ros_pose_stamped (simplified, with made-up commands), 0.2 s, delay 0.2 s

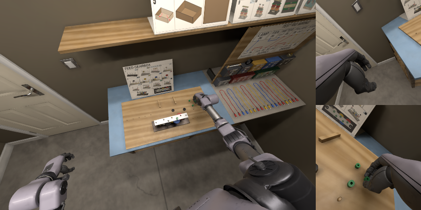R 472 -573 27, 0 0 -100, 97 -26 0, 8, tips 15 36 124, 22 61 125, 5 56 125, -11 40 63, -27 37 56. L 441 389 206, 0 0 -100, -100 0 0, 44, tips 15 -18 124, 23 -76 126, 5 -76 125, -13 -76 122, -34 -77 109. Base. Head -29 62. Camera 216 -32 871, 41 -23 -88, -49 -87 0
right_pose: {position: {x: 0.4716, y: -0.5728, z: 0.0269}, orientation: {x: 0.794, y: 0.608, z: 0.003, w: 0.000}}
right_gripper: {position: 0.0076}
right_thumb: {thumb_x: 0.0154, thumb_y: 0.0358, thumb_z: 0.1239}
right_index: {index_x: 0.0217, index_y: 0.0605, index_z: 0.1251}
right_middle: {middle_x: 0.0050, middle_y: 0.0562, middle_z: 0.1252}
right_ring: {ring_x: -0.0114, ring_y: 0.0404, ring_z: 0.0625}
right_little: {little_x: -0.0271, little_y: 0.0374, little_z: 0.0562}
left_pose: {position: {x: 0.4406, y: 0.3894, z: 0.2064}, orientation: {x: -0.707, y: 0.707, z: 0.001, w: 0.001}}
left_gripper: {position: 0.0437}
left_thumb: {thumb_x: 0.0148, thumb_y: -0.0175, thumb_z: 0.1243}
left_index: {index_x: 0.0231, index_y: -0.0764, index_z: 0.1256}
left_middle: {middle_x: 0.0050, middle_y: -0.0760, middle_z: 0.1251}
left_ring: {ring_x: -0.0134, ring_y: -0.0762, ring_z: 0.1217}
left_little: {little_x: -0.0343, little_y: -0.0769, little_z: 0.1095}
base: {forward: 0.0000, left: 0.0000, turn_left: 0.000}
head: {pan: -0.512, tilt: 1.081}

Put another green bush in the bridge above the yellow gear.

right_pose: {position: {x: 0.4704, y: -0.5671, z: 0.0523}, orientation: {x: 0.791, y: 0.611, z: 0.003, w: 0.000}}
right_gripper: {position: 0.0000}
right_thumb: {thumb_x: 0.0154, thumb_y: 0.0430, thumb_z: 0.1218}
right_index: {index_x: 0.0216, index_y: 0.0563, index_z: 0.1242}
right_middle: {middle_x: 0.0050, middle_y: 0.0525, middle_z: 0.1234}
right_ring: {ring_x: -0.0114, ring_y: 0.0410, ring_z: 0.0586}
right_little: {little_x: -0.0271, little_y: 0.0380, little_z: 0.0536}
left_gripper: {position: 0.0439}
left_thumb: {thumb_x: 0.0144, thumb_y: -0.0169, thumb_z: 0.1241}
left_index: {index_x: 0.0235, index_y: -0.0764, index_z: 0.1257}
left_ring: {ring_x: -0.0136, ring_y: -0.0760, ring_z: 0.1217}
left_little: {little_x: -0.0347, little_y: -0.0766, little_z: 0.1095}
base: {forward: 0.0000, left: 0.0002, turn_left: 0.000}
head: {pan: -0.510, tilt: 1.079}
